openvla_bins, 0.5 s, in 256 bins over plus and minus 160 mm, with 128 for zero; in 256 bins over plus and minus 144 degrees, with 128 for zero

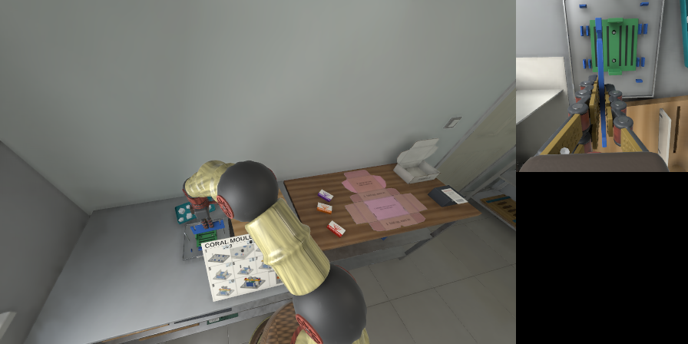R -240 254 870, 0 71 70, -24 -68 69, 5. Base. Camera 1833, 0 -72 -69

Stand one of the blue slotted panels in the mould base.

111 185 146 128 129 128 1 128 128 128
